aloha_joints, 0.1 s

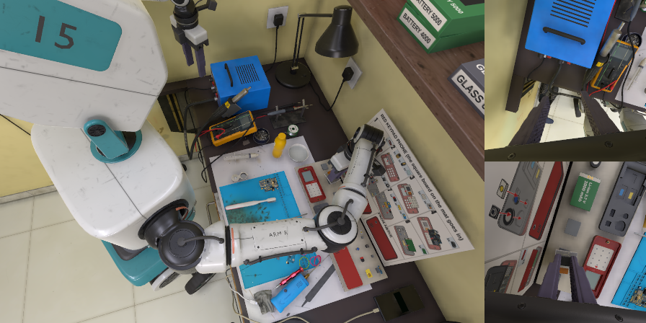R joints 86 37 -93 59 91 -85 127, 586 -319 55, -3 1 -100, -96 27 3, 17. L joints 126 53 -109 106 113 -94 50, 423 259 250, 0 0 -100, 0 -100 0, 60. Torso joints 306. Base. Camera 82 -364 898, 31 33 -89, 75 -66 2
[2.196, 0.923, -1.910, 1.851, 1.968, -1.635, 0.876, 0.47, 1.495, 0.645, -1.624, 1.021, 1.586, -1.479, 2.218, 0.14, 0.306, 0.000, 0.000, 0.000]

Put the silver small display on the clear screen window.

[2.195, 0.924, -1.911, 1.854, 1.966, -1.633, 0.877, 0.47, 1.507, 0.662, -1.640, 1.084, 1.585, -1.470, 1.958, 0.11, 0.307, 0.000, 0.000, 0.000]
